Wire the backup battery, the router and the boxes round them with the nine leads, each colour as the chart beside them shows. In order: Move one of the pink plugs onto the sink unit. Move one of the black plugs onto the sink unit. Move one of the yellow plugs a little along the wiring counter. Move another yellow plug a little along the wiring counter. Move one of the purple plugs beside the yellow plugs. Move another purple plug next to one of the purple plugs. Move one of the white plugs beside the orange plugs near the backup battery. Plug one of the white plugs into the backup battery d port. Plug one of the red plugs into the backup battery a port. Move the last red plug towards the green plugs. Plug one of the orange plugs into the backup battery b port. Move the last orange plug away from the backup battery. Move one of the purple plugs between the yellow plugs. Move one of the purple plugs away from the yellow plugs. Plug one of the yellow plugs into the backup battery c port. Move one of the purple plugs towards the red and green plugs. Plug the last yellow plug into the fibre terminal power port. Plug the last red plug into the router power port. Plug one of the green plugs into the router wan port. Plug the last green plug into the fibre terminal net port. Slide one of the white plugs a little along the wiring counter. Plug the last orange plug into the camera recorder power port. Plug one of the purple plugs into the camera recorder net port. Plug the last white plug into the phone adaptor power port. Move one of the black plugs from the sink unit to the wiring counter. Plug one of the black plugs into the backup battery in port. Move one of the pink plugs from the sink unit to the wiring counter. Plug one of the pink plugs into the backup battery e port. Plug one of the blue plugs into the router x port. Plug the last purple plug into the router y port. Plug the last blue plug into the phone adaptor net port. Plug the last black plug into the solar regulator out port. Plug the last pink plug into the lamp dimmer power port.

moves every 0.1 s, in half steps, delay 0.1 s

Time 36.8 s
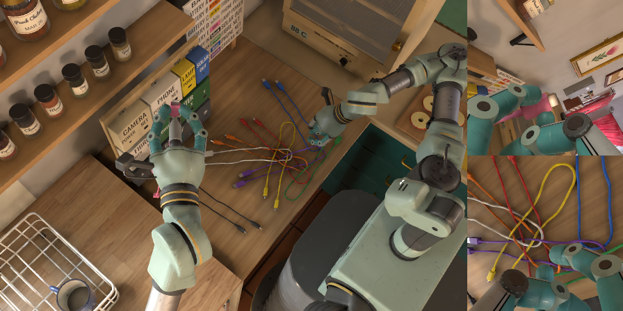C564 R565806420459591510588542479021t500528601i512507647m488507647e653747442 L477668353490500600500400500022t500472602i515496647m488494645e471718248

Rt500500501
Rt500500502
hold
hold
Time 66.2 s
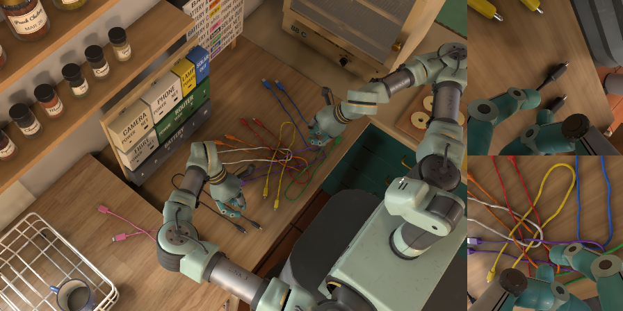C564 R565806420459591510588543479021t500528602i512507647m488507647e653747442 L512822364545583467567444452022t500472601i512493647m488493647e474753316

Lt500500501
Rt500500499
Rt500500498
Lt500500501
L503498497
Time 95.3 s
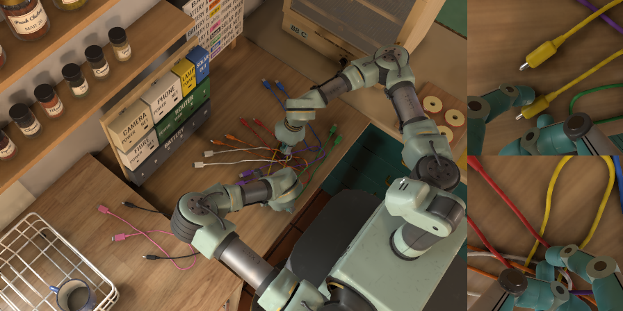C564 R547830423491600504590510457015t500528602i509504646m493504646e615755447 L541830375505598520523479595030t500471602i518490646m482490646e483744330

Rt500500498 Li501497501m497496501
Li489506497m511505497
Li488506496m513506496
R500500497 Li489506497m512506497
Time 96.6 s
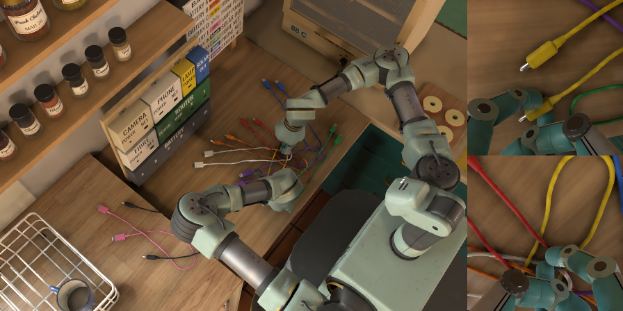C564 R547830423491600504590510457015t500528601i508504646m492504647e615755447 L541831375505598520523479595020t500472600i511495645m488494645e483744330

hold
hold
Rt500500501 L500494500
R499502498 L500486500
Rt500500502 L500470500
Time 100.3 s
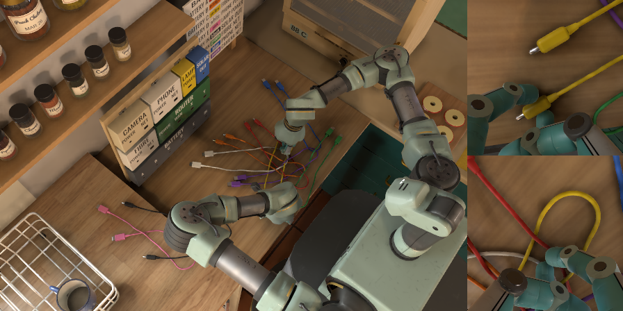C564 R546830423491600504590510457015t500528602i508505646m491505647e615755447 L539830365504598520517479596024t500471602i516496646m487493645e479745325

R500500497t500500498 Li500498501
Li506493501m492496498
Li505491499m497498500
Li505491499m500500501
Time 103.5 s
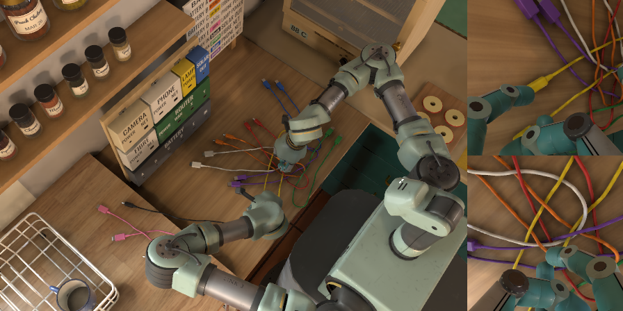C564 R543820403484599505593517467016t500528600i508505647m492505647e604751445 L529821372504583556506444583031t500472603i518490647m482489647e469750307

hold
R496504501500504500500
R490510503500510497500
R481522508499520496500t500500501
R476530512499528496500t500500502
R476536512499526496500
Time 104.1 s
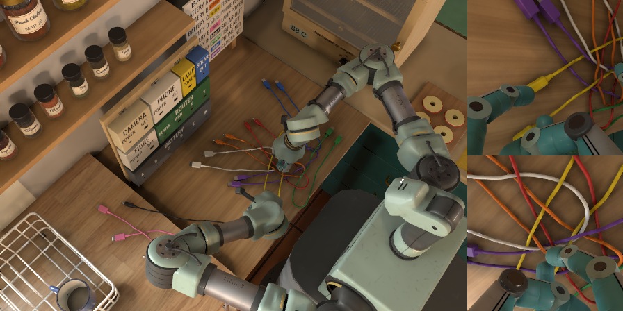C564 R541822404486599506591516461016t500528600i508505647m492505647e602753445 L529821372504583556506444583030t500472603i518490647m482489647e469750307

R481536508500518497500t500500502
R488528505499510498500
R494522502500504500500t500500498
hold
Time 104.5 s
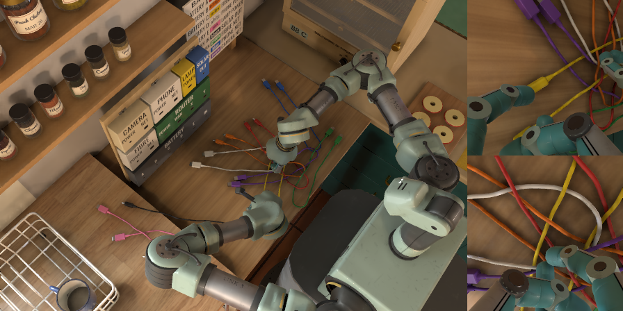C564 R538828406488599507587514452016t500528603i508505647m492505647e600757444 L529821372504583556506444583031t500472603i518490647m482489647e469750307

hold
hold
hold
Rt500500501
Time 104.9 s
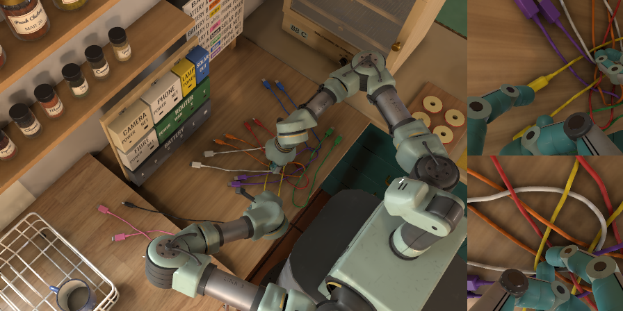C564 R537829406488599507587514452016t500528600i508505647m492505647e599758444 L529821372504583556506444583030t500472603i518490647m482489647e469750307

hold
Rt500500502
R502500499
hold
Rt500500498
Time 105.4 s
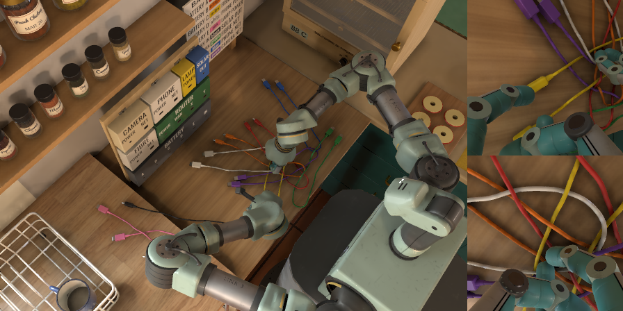C564 R537829406488599507587514452016t500528602i508505647m492505647e600758444 L529821372504583556506444583031t500472603i518490647m482489647e469750307

R500500497
hold
R500500497
hold
R502500499t500500501
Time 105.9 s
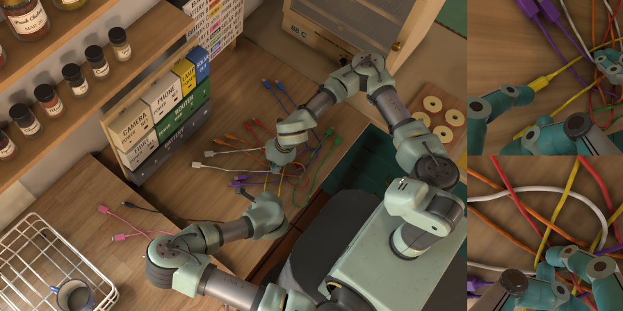C564 R537829406488599507587514452016t500528600i508505647m492505646e599758444 L529821372504583556506444583031t500472603i518490647m482489647e469750307

Rt500500502
hold
Rt500500502
Rt500500501
Rt500500498
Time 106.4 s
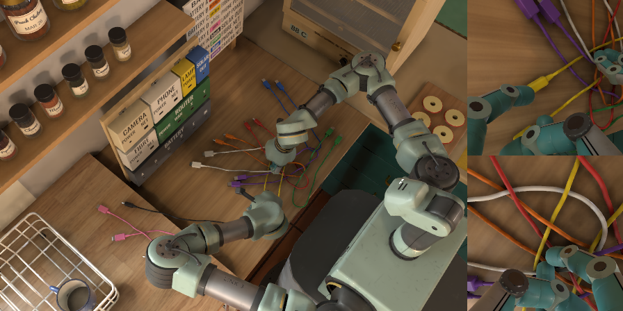C564 R537829406488599507587514452016t500528602i508505647m492505646e600758444 L529821372504583556506444583031t500472603i518490647m482489647e469750307

hold
R500500500 L500500503496506501500
L498500507491514502500
Re500502500 L496502514484524503500e506458513
Rt500500501 L494504521480530504500
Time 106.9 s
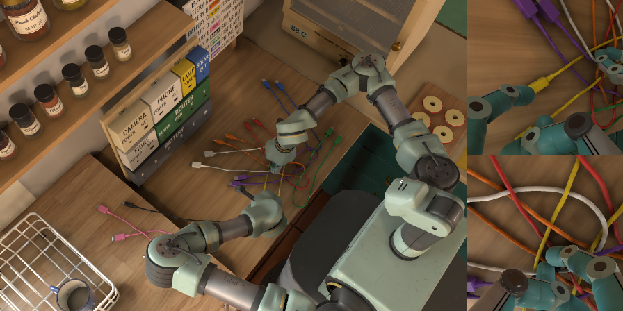C564 R537829406488599507587514452016t500528600i508505647m492505646e600758444 L529821373506585552511448584030t500472603i518490647m482489647e469748308

L498512528480530504500
R502502499t500500502 L500524531483524504500
L505534527488516502500
R500500497 L504538520
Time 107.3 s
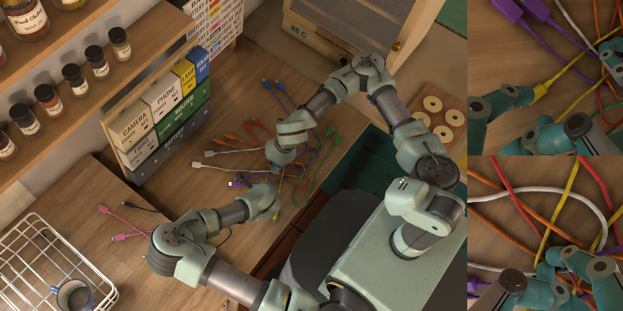C564 R538829406488599507587514452016t500528602i508505647m492505646e600758444 L529825377511590542524457587031t500472603i518490647m482489647e472743313

Rt500500498 L503534510
L501526502
R499500498 L502514499
hold
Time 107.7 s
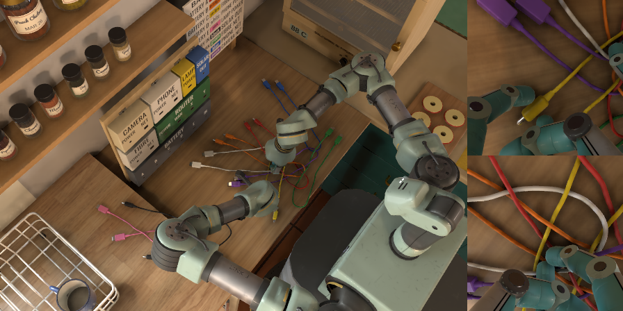C564 R537829406488599507587514452015t500528600i508505647m493505646e599758444 L529829379512591541526458587030t500472603i518491647m482490646e473746315

Li501498500
Rt500500501 Li501497500
Rt500500502 Li502496500m499498501
Rt500500502 Li502495500m499498502
L500502497i489505498m510505499
Li486507496m512506497
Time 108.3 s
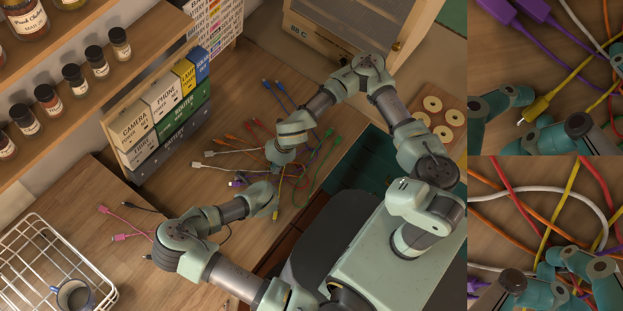C564 R537829406488599507587514452015t500528602i509505647m493505646e599758443 L529829379512591541526457587030t500472603i518489646m483490646e473746315

Rt500500498 Li488507496
Li492503497
R502500499 Lm507501498
hold
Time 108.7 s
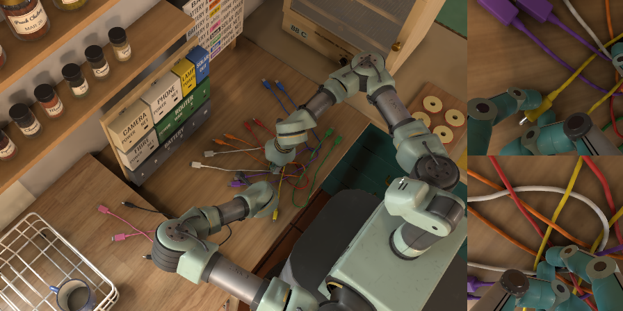C564 R537830406488599507587514452015t500528600i509505647m493505646e599758443 L529830379512591541526458587020t500472603i512494645m488495646e473747315

Lt500500499i493500497
Rt500500501 Lt500500498
Li493501497m506500497
Rt500500502
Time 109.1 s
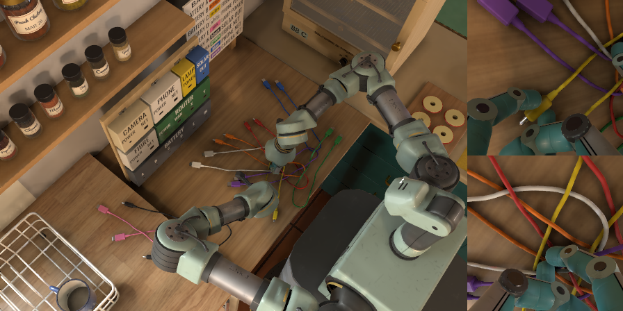C564 R537830406488599507587514452015t500528600i509505647m493505646e599758444 L529830379512591541526457587020t500472601i512494645m488495646e473747315

hold
hold
Rt500500498
hold
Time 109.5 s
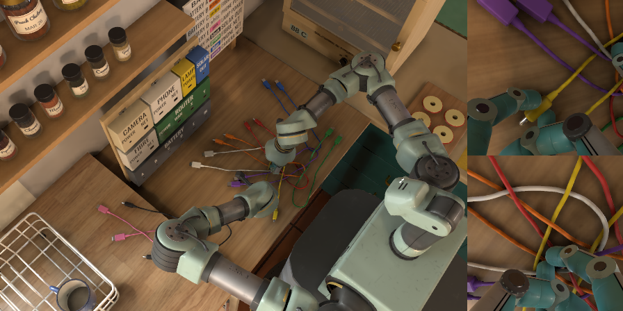C564 R537830406488599507587514452015t500528602i509505647m493505646e599758444 L529830379512591541525457587021t500472601i512494645m488495646e473747315

hold
L502490499
L502482499
Rt500500501 L502466499
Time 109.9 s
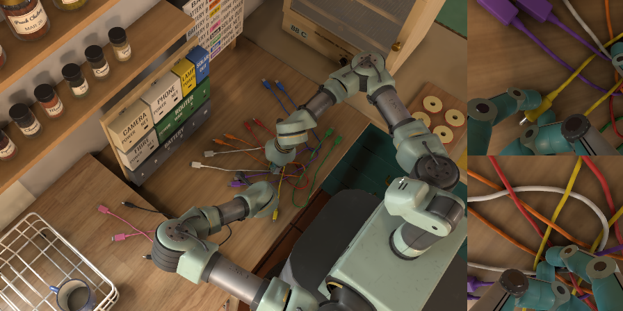C564 R537830406488599507587514452015t500528600i509505647m493505646e599758444 L529829379512591541525457587021t500472601i512494645m488495646e473746315

Rt500500502 L501454492e496456493
Rt500500502 L496450470
L489454444500502500500
R500502497t500500501 L483474415
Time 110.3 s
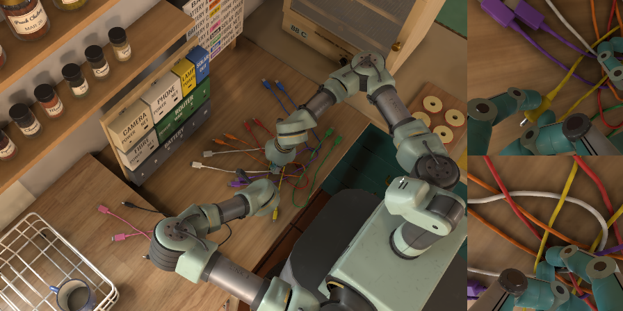C564 R537830406488599507587514452015t500528602i509505647m492505646e599758443 L529822376512590541526457587021t500472601i512494645m488495646e472740312

Rt500500498 L478496399500504500500
L477516401
L482528416499504498500
R500500500 L488532445e484522453
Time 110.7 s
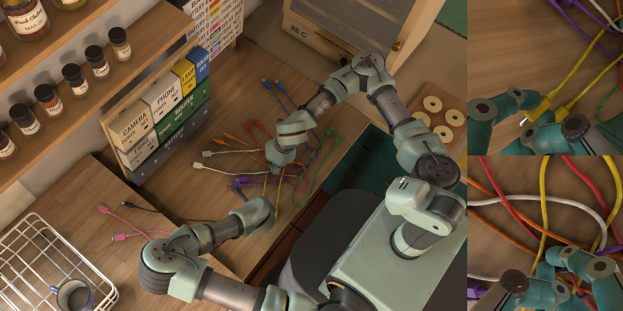C564 R537830406488599507587514452015t500528600i509504647m493505646e599758443 L525823361513590541527457586021t500472601i512494645m488495646e466741299

L494532471
Rt500500501 L500526494
Rt500500502 L505522509
R500502500 L506516513
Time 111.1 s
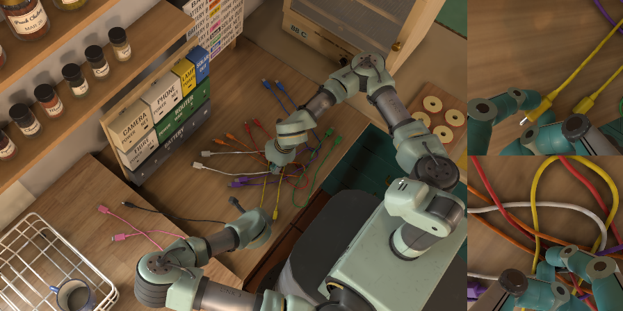C564 R537830406488599507587514452015t500528601i509505647m493505646e599758444 L525828358514591540528458586021t500472601i512494645m488495646e466745297

L505512512
R502500499t500500501 L504506507501500502500
R502500499t500500499
Rt500499498
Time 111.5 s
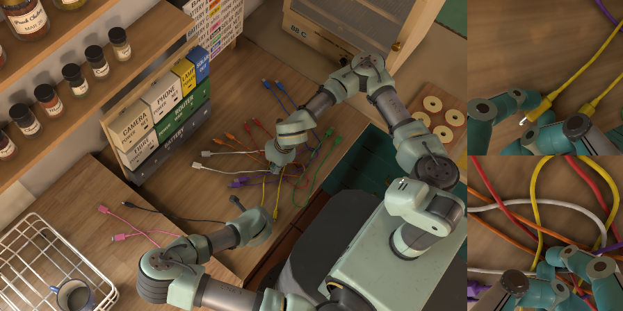C564 R537830406488599507587514452015t500528602i508505646m493504646e599758443 L525830360513591540528458586021t500472601i512494645m488495646e466746299

hold
Rt500500499
hold
R500502500t500500501
Rt500500501 Li508495499m492495499
Rt500500502 Li507496499m493496499
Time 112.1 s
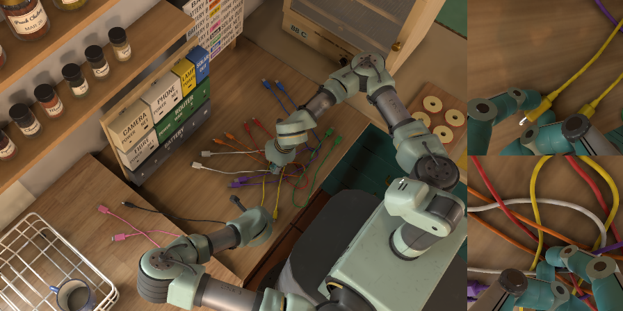C564 R537830406488599507587514452015t500528601i508505646m493504646e599759443 L525830360513591540528458586021t500472601i512494645m488495646e466747299

R502500499 Lt500500501i508496499m492496499
Lt500500502i506497501m494497501
R502502499t500500498 Li502499502m499498502
Li499500502
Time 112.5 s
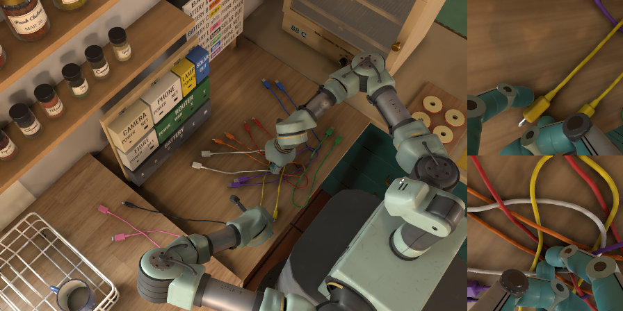C564 R537830406488599507587514452014t500528602i508505646m493504646e599759444 L525830360513591540528457586032t500471602i519490644m480491645e466746299

Li497501502m503499502
Li495501502m504499502
Lm504499502
Rt500500501 Lm503498502
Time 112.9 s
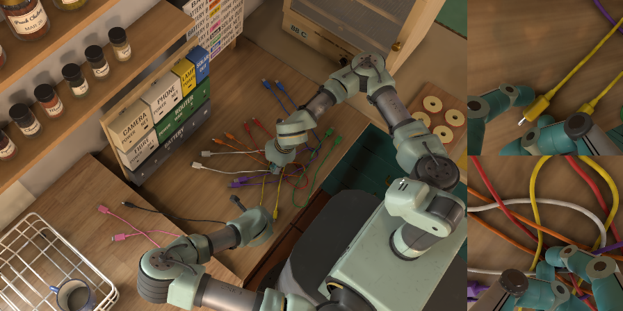C564 R537830406488599507587514452014t500528600i508504646m493504646e600759444 L525830360513591540528457586028t500471603i517491646m483491646e466746299

Li500498501m501496501
Rt500500502
hold
hold
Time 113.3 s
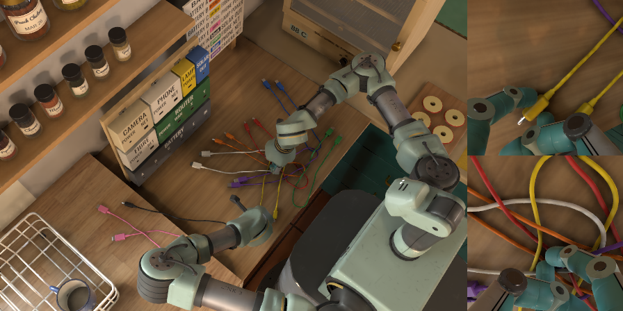C564 R537830406488599507587514452014t500528602i508504646m493504646e600759444 L525829360513590541528457586026t500472603i515491647m484491647e466746299

Rt500500498 L500494497
L499484498
L496464501500504500500i504498499m496499499
L491448508502510499500
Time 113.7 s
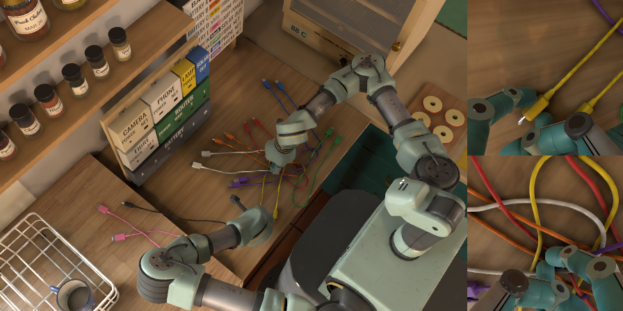C564 R537830406488599507587514452014t500528600i508504646m493504646e600759444 L525829360513591540528458586028t500472603i516490647m485488647e466745299

R500500500 L482442515502520499500m497501499
Rt500500501 L477450519503522497500i501500500e503432485
L482468515503518500500e502450490
Rt500500502
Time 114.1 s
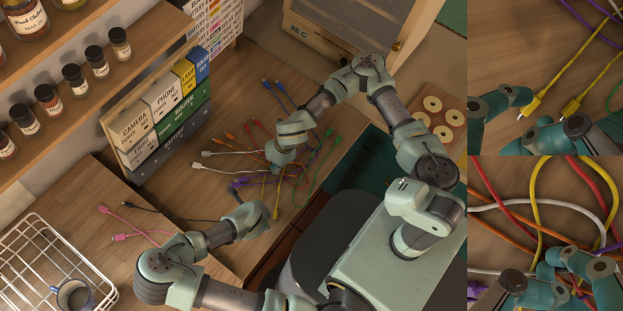C564 R537830406488599507587514452015t500528600i508505646m493504646e599758443 L522820362517590540536457583031t500471603i518489646m481490646e466734296

R500502497
hold
Rt500500499
Rt500500498
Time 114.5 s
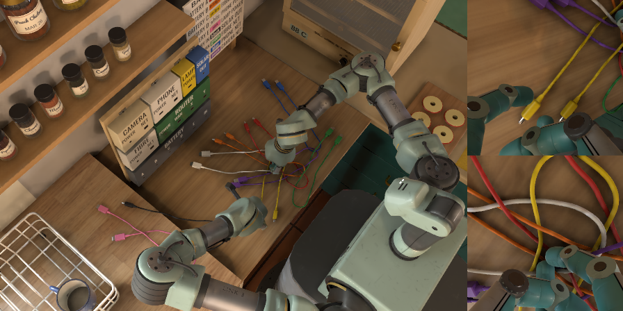C564 R537830406488599507587514452014t500528602i508505646m493504646e599759443 L521819363518590540538456581031t500472603i518489646m481490646e466734296

L495494504502506499500
L486486512502514499500
L470478523503524497500
Rt500500501 L457470533505534496500
